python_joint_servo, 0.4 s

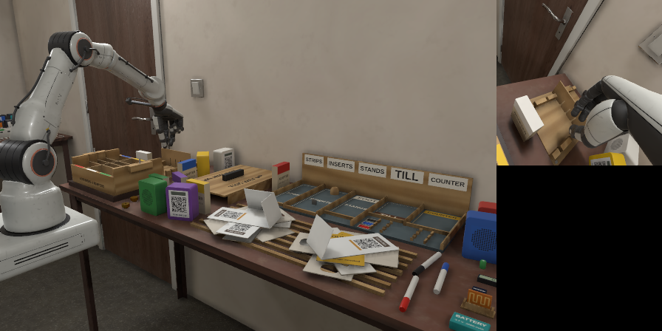R joints -20 29 85 5 30 -25, 745 289 145, 5 3 -100, 88 46 6, 17, tips 21 47 176, 34 85 178, 9 85 178, -14 57 94, -30 55 85. Torso joints 472. Base. Camera -315 -1089 470, 74 63 -25, 64 -77 -2
arm.servo_j([-0.342, 0.509, 1.488, 0.081, 0.521, -0.434])
arm.gripper.move(0.017)
arm.move_thumb(0.021, 0.047, 0.176)
arm.move_index(0.034, 0.085, 0.178)
arm.move_middle(0.009, 0.085, 0.178)
arm.move_ring(-0.014, 0.057, 0.094)
arm.move_little(-0.030, 0.055, 0.085)
torso.move(0.472)
base.move(0.000, 0.000, 0.000)

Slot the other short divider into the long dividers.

arm.servo_j([-0.363, 0.596, 1.357, -0.409, 0.565, 0.224])
arm.gripper.move(0.016)
arm.move_middle(0.009, 0.086, 0.178)
arm.move_ring(-0.015, 0.057, 0.094)
